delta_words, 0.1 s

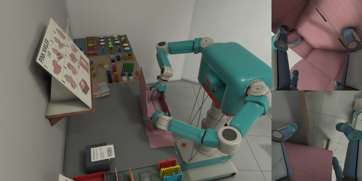R 146 930 1049, -29 95 -7, 76 19 -62, 100, tips 0 -57 123, 56 0 123, 0 57 123, -37 0 129. L 122 874 815, -11 61 78, 15 79 -60, 126, tips 0 68 124, 73 0 123, 0 -73 123, -73 0 123. Base. Camera 1721, 0 64 77, 100 0 0

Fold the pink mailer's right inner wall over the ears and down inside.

R left 1 down 18 away 2 tipaway 2 tipright 1 close 1t500500500i500500500m500500500r503500500 L right 2 down 18 near 6 tipright 1t500535479i499500500m500500500r503500501 B500500500
